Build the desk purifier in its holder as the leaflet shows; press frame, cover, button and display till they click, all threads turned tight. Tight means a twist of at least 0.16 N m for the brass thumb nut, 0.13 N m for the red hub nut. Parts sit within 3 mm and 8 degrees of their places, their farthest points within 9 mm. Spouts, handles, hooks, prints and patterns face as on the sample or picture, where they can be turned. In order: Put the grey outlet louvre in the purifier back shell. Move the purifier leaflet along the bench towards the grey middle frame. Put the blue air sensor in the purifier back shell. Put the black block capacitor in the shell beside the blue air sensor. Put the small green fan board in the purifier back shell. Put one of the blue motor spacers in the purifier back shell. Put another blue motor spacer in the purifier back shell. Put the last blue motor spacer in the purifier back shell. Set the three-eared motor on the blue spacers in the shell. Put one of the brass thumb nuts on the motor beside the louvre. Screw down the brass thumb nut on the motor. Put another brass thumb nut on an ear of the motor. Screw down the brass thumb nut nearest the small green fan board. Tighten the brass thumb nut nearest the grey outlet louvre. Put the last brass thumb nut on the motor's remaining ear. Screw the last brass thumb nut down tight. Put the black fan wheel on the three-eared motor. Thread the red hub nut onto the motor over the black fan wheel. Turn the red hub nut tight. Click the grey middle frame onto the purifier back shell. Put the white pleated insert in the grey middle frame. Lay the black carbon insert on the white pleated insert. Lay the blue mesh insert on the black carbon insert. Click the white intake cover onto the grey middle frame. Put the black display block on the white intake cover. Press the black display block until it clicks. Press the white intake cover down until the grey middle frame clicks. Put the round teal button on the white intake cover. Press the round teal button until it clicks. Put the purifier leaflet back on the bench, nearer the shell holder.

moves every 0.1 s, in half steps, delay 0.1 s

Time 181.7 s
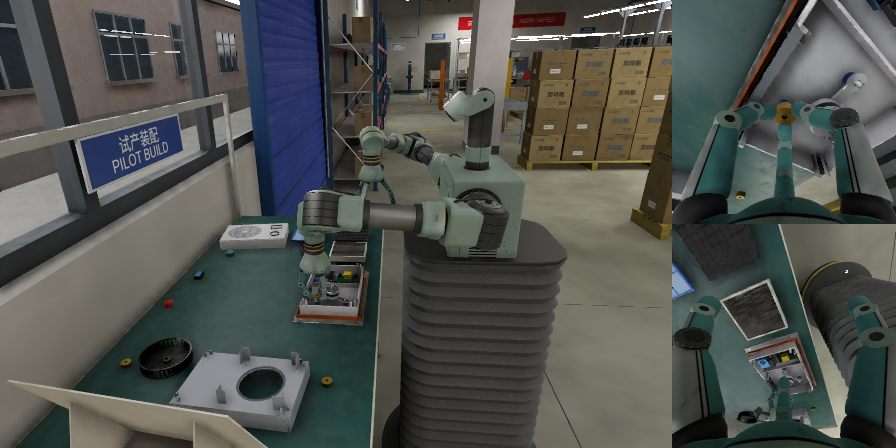C521 R529625622499600500553500415142t500418647i571541646m429541646e577583672 L480670537500600500552500585019t500518645i513489646m484492646e492579475

Lt500504500i505500500m498498499
Lt500502500i505500500
Li505501500
Li506501500
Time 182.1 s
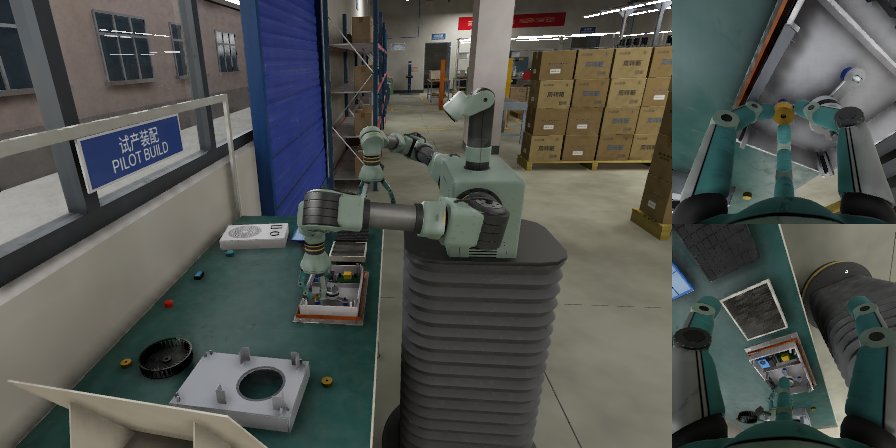C521 R529625622499600500553500415142t500418647i571541646m429541646e577583671 L480670537500600499558500582026t500522645i515487645m481489646e492579475

L500494498t500499500i506501501
L500486498i507501501
L500478498i507501501
L500476498500492500500t500499502i506501502m502501501
L502482498500454500500t500492501i502499501m508504501
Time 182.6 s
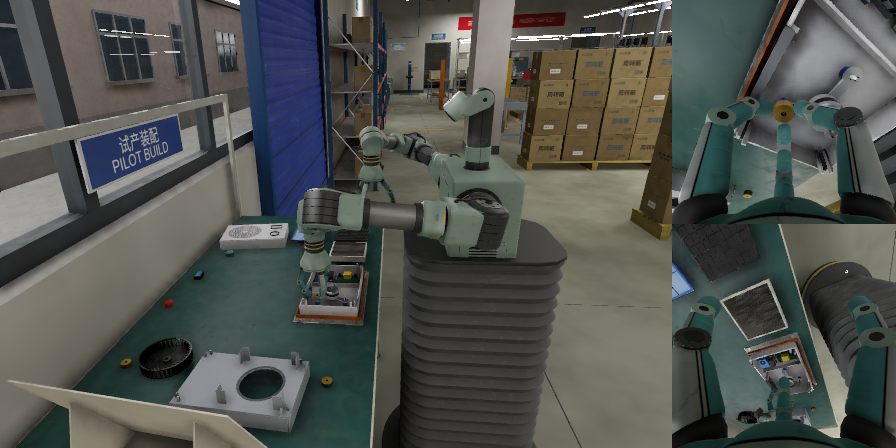C521 R529625623500600500553500415142t500418647i571541646m429541646e577583672 L480668537500600499557500582029t500521645i521489646m481489646e492578475

L502488498500408500500t500496498i492504497m507504497
L502494498500374500500t500498500i496501500m502501500
L502496498500358500500t500497501i491504501m502501501
L502498498500356500500t500493498i493503497m509505496
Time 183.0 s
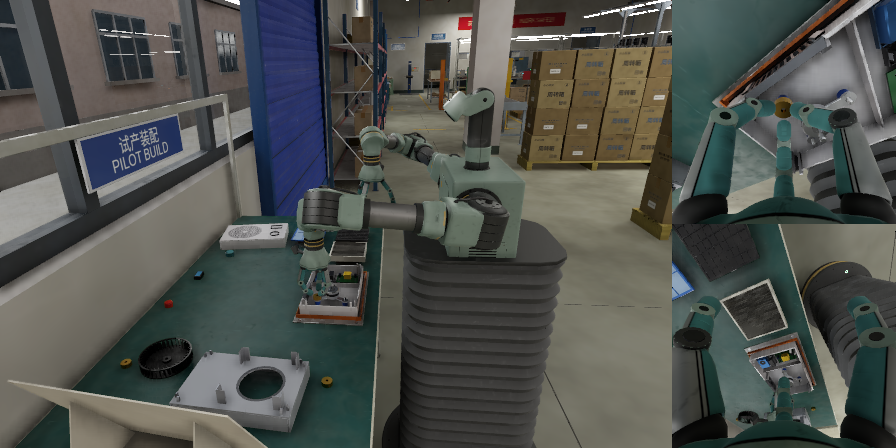C521 R529625623499600500553500415142t500418647i571541646m429541646e577583672 L480666537501600500522500597018t500517645i518490645m487493645e492578474

L502498498500354500500t500498500i499500500m502501500
L502498498500354500500t500498499i497502499m503502499
L502498498498354500500t500490496i487508494m511506494
L504498498498354500500t500501501i500500501m498499501
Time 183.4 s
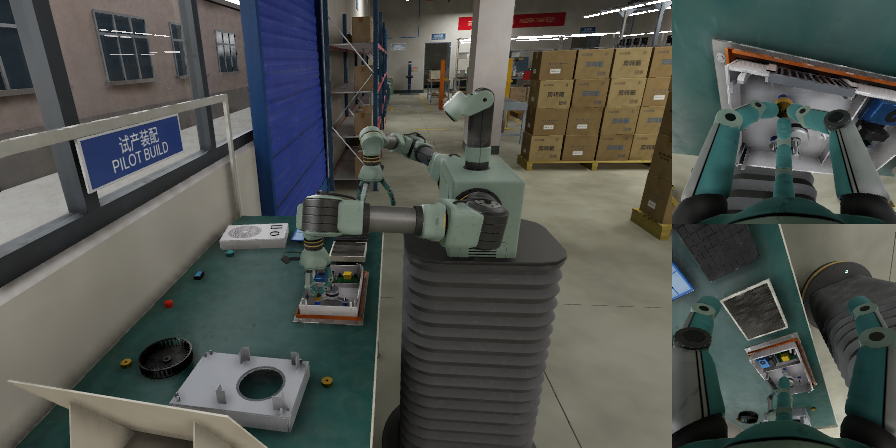C521 R529625623499600500553500415142t500418647i571541646m429541646e577583672 L480666537501600500436500577009t500512645i513493645m491495645e491581473

L502498498498354500500t500499500i497501499m503502499
L502496498500352502500t500505502i504498503m494497503
L502498498500352500500i502499502
L502498498500354500500
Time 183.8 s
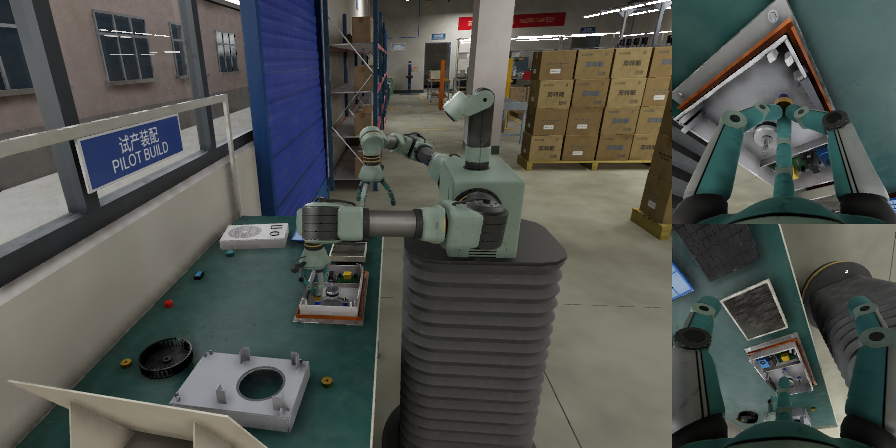C521 R529625623499600500553500415142t500418647i571541646m429541646e577583672 L480666537501600500400501505006t500512645i510494645m492495645e491584471

L502498498500354500500t500501501
L502498498498354500500
L502496500498354500500
L504498498498354500500
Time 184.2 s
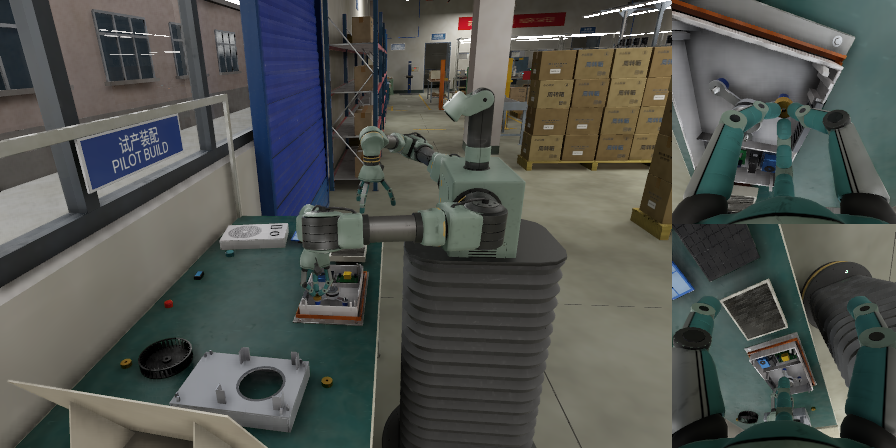C521 R529625623499600500553500415142t500418647i571541646m429541646e577583672 L480666537501600500428500431011t500514647i512494646m489494646e491589470

L502498498500354500500
L502498498500354500500
L502498498500360500500
L502506498500398500500
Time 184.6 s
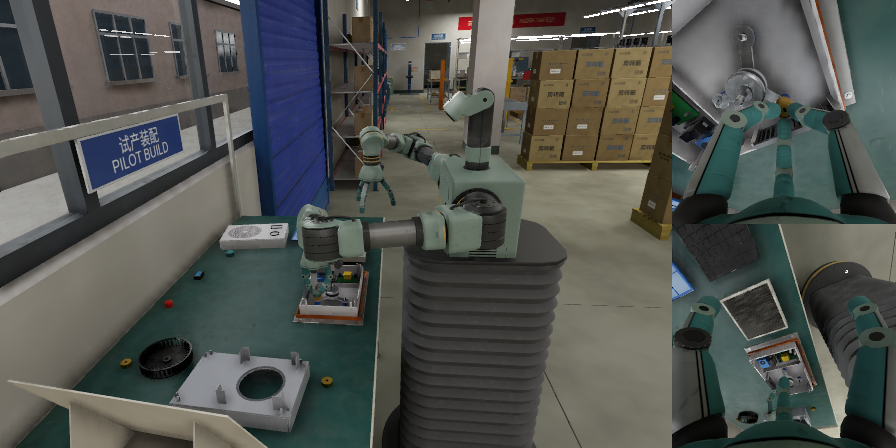C521 R529625623499600500553500415142t500418647i571541646m429541646e577583672 L480666537501600500502500400011t500513647i512493646m488493646e491594469

L502512498500450500500
L502512498500526500500e499494508
L502506498500586500500e499478506
L501506496500628500500i500499501
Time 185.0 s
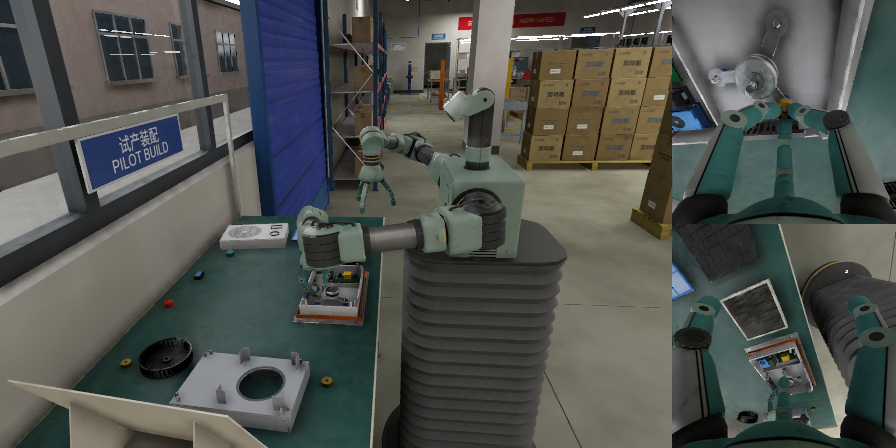C521 R529625623499600500553500415142t500418647i571541646m429541646e577583672 L480667537501600500525500403010t500513647i511494646m488495646e491597468

L501506496500644500500m500498501
L501506496500650500500
L501506496500650500500i501500501m500497502
L501506496500652500500m499497502
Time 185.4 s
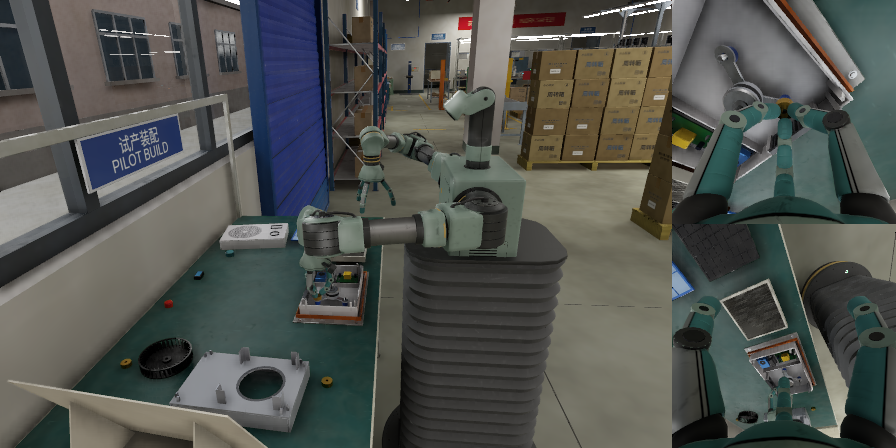C521 R529625623499600500553500415142t500418647i571541646m429541646e577582672 L480667537501600500450500413010t500514647i511493646m489495646e491592470

L501506496500652500500
L502506498500652500500
L502506498502652500500i501501501m498497502
L501506496502652500500
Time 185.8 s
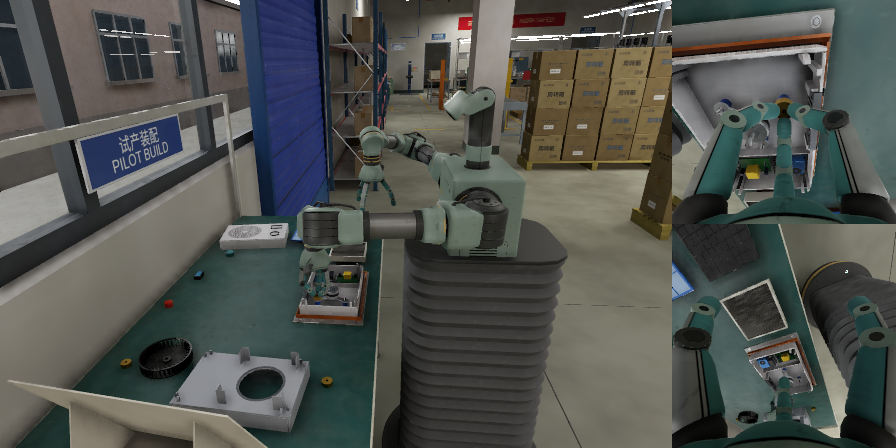C521 R529625623499600500553500415142t500418647i571541646m429541646e577582672 L480667537501600500405501469010t500514647i512492646m489494646e491587471

L501506496502652500500m498496502
L502508498500652502500i501502501
L502508498500650502500m497497501
L502508498500652500500
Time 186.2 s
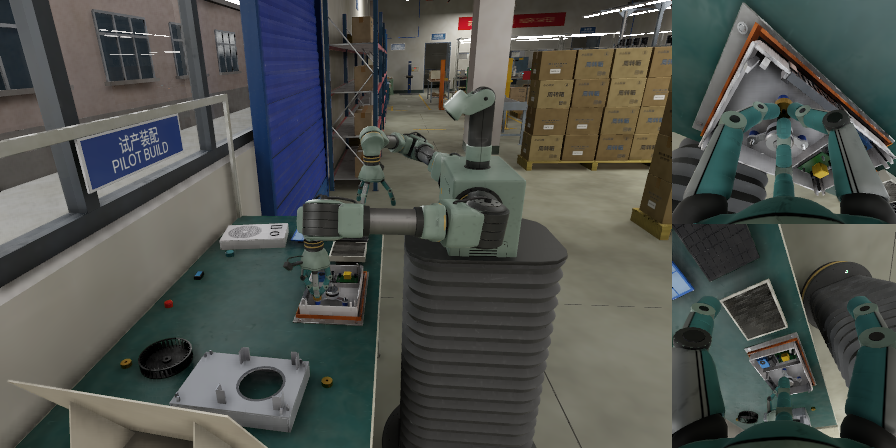C521 R529625622499600500553500415142t500418647i571541646m429541646e577582672 L480667537500600500419501558011t500514647i511492647m489493647e491583472

L502508498502652500500
L502506498502652498500i502502501
L504506498502652500500
L504506498500652500500i503503501
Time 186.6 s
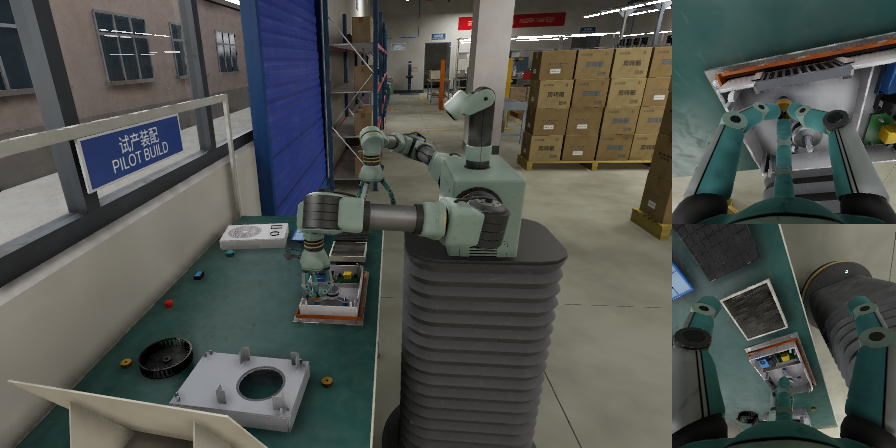C521 R529625622499600500553500415142t500418647i571541646m429541646e577582672 L479667537500600500488500599011t500514647i510493646m488493646e491579474

L504506498502652500500
L504506498500650500500
L504506498502650498500i504502502
L504506498500652500500m498498502
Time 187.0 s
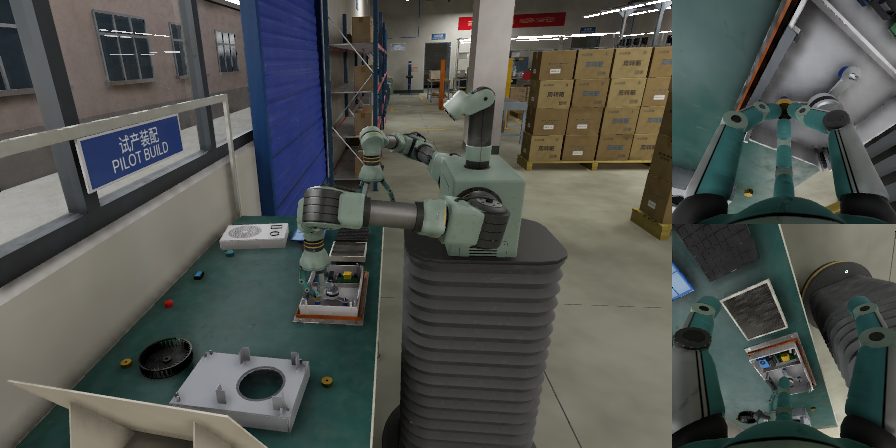C521 R529625623499600500553500415142t500418647i571541646m429541646e577582672 L479667537500600500558500582010t500514647i510494646m488493646e492577475

L504506498500652498500
L504506498500652500500i505501502
L504506498500652498500i505500501
L504506498500652498500
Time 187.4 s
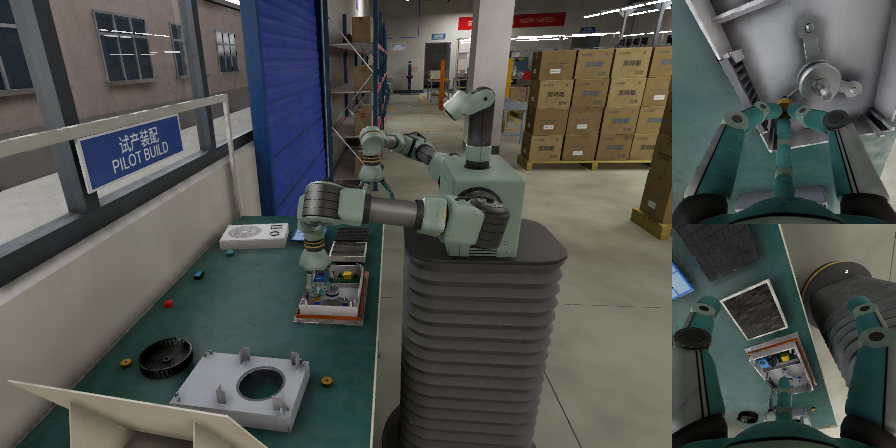C521 R529625623499600500553500415142t500418647i571541646m429541646e577582672 L479667537500600500600500502010t500514647i511495647m488494647e492575476

L504506498500652498500m498497502
L504506498500648498500e503490512
L504506498502618500500i504499502m497497502e504486518
L504506498500572500500i504499502
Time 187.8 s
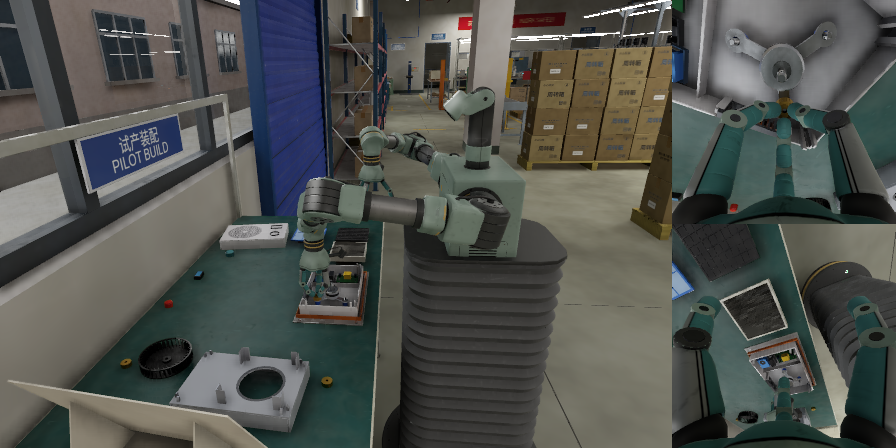C521 R529625622499600500553500415142t500418647i571541646m429541646e577582672 L479667537500600500576500435010t500514647i512494646m489494646e492573477

hold
Lm496496502
Li504498502
hold
